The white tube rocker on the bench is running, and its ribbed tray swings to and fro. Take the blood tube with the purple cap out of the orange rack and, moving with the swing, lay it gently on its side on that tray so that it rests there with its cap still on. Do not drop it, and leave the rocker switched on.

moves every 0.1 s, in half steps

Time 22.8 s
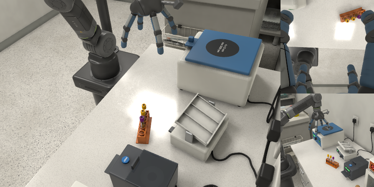C543 R500605426500600496406498465150t500414647i586500647m500586647r414500647e426580468

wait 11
Ri502500499r498500499
Ri509500496r491500496
Ri514500493r486500493
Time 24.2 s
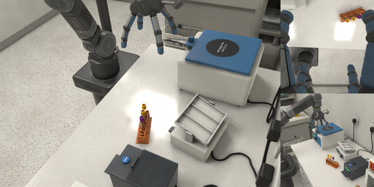C543 R500605426500600496406498465150t500414647i587500646m500586647r413500646e426580468

Ri522500487r478500487
hold
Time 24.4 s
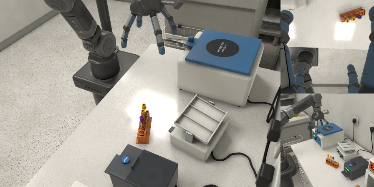C543 R500605426500600496406498465150t500414647i596500642m500586647r404500642e426580468

Ri513500491r487500491
Ri508500493r492500493
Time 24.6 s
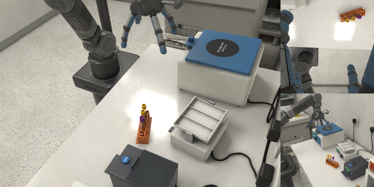C543 R500605426500600496406498465150t500414647i608500634m500586647r392500634e426580468

Ri505500496r495500496
hold
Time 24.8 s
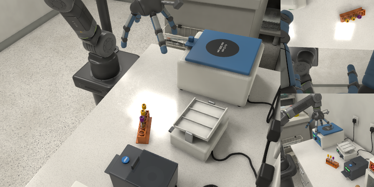C543 R500605426500600496406498465150t500414647i612500631m500586647r388500631e426580468

hold
hold
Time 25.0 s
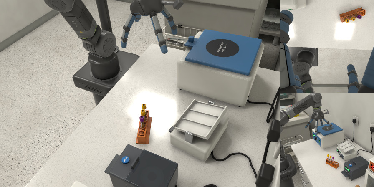C543 R500605426500600496406498465150t500414647i615500629m500586647r385500629e426580468

hold
hold
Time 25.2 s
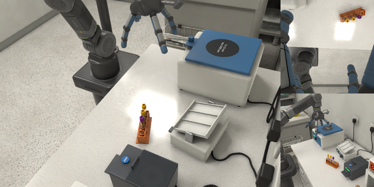C543 R500605426500600496406498465150t500414647i615500629m500586647r385500629e426580468

hold
hold
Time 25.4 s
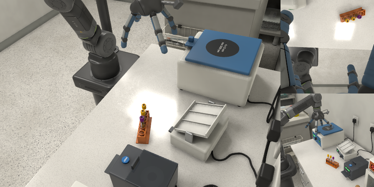C543 R500605426500600496406498465150t500414647i615500629m500586647r385500629e426580468

R501500498500498500500t500504500m500497500
R499502496499494502500t500509500m500491500
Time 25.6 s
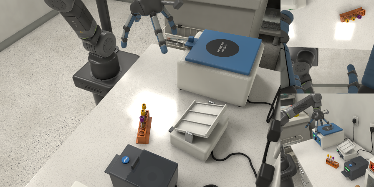C543 R500605426500600496406498465150t500414647i615500629m500586647r385500629e426580468

R497508491497486503500t500512500m500489500
R495514484494474506500t500510500m500489500
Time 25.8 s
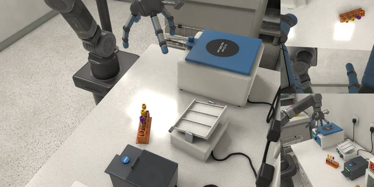C543 R500605426499600496407498464142t500421647i615500629m500579647r385500629e426580468

R492522472490458509500t500508500m500489500
R491532463487444513500t500505500m500489500
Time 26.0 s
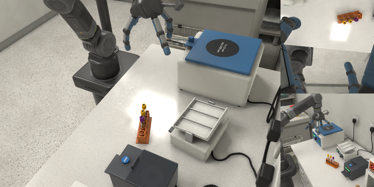C543 R499607424498600493411495454126t500429647i615500629m500571647r385500629e426581466

R491542459486432516500t500505500m500489500
R489548456487426519500t500506500m500489500
